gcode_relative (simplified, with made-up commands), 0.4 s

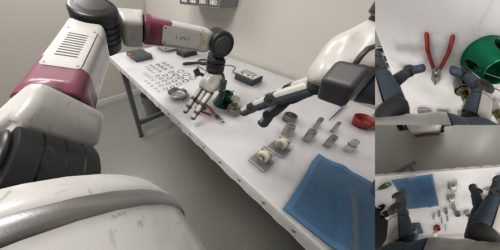R 453 77 219, 0 0 -100, 0 100 0, 126, tips 0 -76 145, 23 102 129, 0 74 147, -23 102 129. L 603 421 28, -2 0 -100, 100 1 -2, 44, tips 0 32 129, 23 -103 129, 0 -30 131, -23 -102 129. Camera 228 67 385, 45 60 -66, 80 -60 0

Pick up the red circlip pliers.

T2 G91 G1 X0.1 Y-0.4 Z-15.4 A0.0 B0.0 C0.0 S44.3
